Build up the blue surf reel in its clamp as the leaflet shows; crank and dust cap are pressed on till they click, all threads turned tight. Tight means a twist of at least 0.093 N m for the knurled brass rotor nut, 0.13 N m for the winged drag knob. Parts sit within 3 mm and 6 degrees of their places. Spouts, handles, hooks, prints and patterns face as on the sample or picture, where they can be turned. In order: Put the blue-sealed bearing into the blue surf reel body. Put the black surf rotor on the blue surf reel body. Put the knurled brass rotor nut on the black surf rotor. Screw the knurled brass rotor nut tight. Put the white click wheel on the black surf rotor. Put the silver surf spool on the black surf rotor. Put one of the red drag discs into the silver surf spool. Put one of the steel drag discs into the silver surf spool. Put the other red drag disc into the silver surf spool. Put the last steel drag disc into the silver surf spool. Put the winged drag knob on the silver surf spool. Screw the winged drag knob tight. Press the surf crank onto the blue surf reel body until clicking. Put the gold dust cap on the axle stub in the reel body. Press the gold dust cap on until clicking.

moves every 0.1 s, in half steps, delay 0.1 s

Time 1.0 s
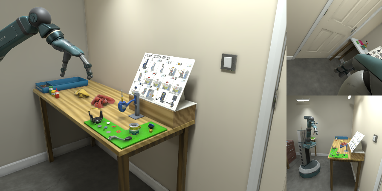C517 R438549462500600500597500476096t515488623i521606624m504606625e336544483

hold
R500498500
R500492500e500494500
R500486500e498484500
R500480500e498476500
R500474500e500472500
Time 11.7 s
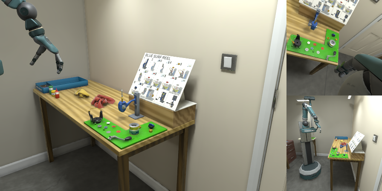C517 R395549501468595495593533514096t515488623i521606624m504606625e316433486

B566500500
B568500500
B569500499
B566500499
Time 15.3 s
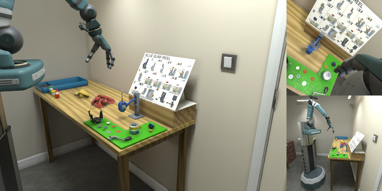C517 R448549527472595483581533548096t515488623i521606624m504606625e383433484

hold
hold
hold
hold
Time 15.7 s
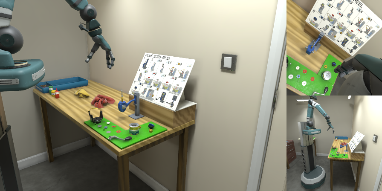C517 R448549527472595483581533548096t515488623i521606624m504606625e383433484

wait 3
Ri499500500m500490500
Ri497500500m500466493
Ri495500500m501445471
Ri495500500m502450457
Rm502472461
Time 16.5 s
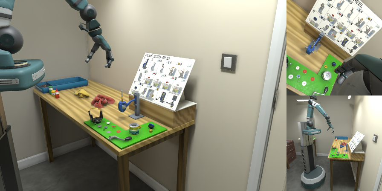C517 R448549527472595483581533548092t515488623i519606624m504584622e383433484

hold
Rm500498492
Rm500499494
hold
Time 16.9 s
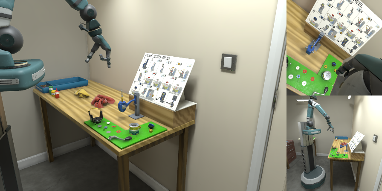C517 R448549527472595483581533548072t515488623i515605624m506544579e383433484

hold
hold
R501512503t500508502i500486502
R500528504501500498500t500512501i500483498
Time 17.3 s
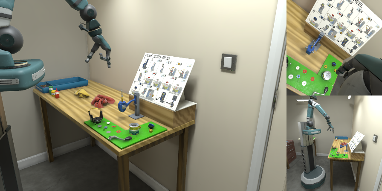C517 R448549527472595483581533548072t515488623i515605624m506543574e383433484

R499554511503498495500t500512501i500485496
R501576516506498492500t500510498i500488486
R501594521506498492500t500509494i501488485
R502602523506498492500t500512486i501489488
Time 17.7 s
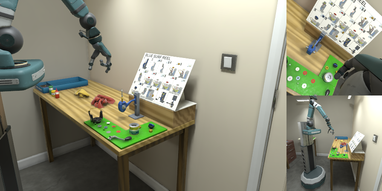C517 R448559529475596485582529550048t515501624i515585619m506543574e389435488

R500606522507498490500t500511484i501490495
R498606521507498490500t501511488i501495499
R500606522507498490500t501512494i501495500
R500606522507498490500t500505499i501495498m500500499
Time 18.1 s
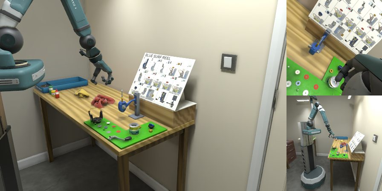C517 R448582534481598489582522552027t516515609i517572608m506543574e406444500

R500606522509498491500t500502499i500498500m500501500
R500608522509498491500t500501499
R500606522509498491500t501502499m500500501
R500606522509498491500i500499500
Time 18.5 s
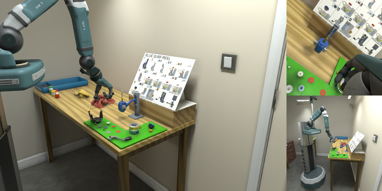C517 R448602538486599494582515554020t516521607i517569607m506544574e422461514

R500606522509498491500t500507498i501492497m500500498
R500606522509498491500t500501500i500501500m500500499
R501598521509498491500i500502500m501500500
R500586518508498493500m500500501
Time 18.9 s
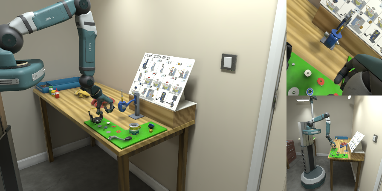C517 R449624543492600499582507556014t517526606i518565607m506544573e432485524

R500564513505498494500m500500501
R500540509
R500518504
hold
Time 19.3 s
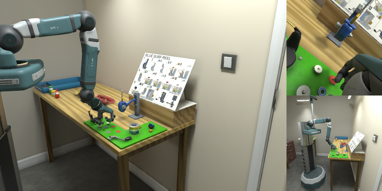C517 R449641547497600504582501558017t517524606i517569607m506544574e434501529

hold
R498508504501500498500
R497518505
R496524507501498498500
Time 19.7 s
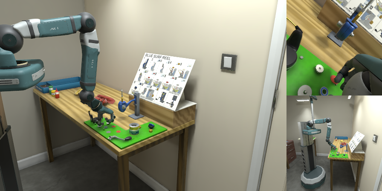C517 R449643547497600504581500558017t517524606i517569607m506544574e434502529

R497526505
R498522504
R499518502
R500510500500500500500
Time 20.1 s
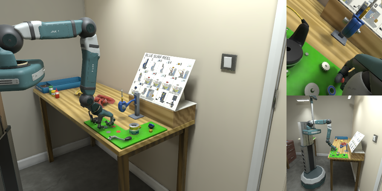C517 R448648548497600505581499559017t517524606i517569607m506544574e434508530

hold
hold
Rt500505500i500496500
hold
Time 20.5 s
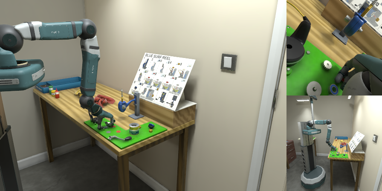C517 R448649548497600505581499559017t517524606i517569607m506544574e434509531

Ri500496500
Ri501496500
Ri501496500
Rt500497500i500496500
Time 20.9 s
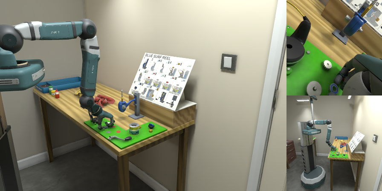C517 R448649548497600505581499559010t517529606i518564607m506544574e434509530

Ri500496500
Ri500496500
Ri500496501
Ri500496501
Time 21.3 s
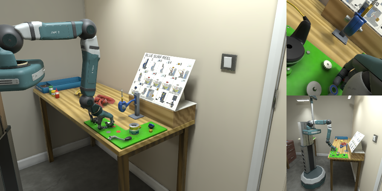C517 R448649548497600505581499559010t517526606i518560607m506544574e434509530

Ri500495500
R500502500t500501500i500499499
Rt500504499i500498498m500500498
Rm500500497
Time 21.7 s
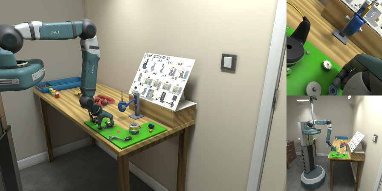C517 R448649548497600505581499559009t517526606i518557608m506544574e434509530

Rt501504499i501497499m500500497
Rm500500497
Rt500502499m500500497
Rm500500497
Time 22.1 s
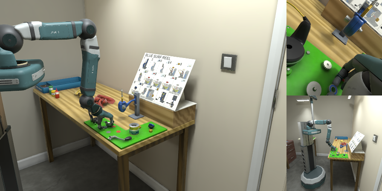C517 R448649548497600505581499559007t518529606i519559608m506544570e434509531

hold
R500498500i500496498m500500497
R500492500
R500484500
R500476500m500501498
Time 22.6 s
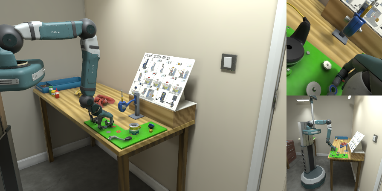C517 R448648548497600505581499559008t518529606i518559608m506544567e434508530

R506462505
R512444511
R524426519
R533414528
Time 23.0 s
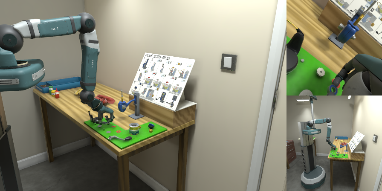C517 R450640549497600505581499559008t518529606i518559608m506545565e433500530

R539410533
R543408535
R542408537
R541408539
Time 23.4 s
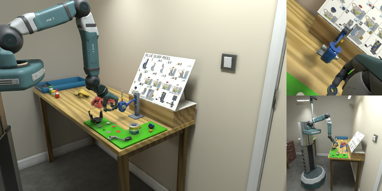C517 R457622556497600505581499559008t518529606i518559608m506545565e429482526

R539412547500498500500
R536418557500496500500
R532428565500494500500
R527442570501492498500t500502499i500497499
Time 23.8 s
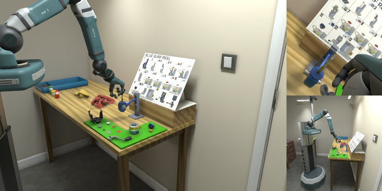C517 R466603566497600505580499560006t518530606i519556607m506545565e422469522

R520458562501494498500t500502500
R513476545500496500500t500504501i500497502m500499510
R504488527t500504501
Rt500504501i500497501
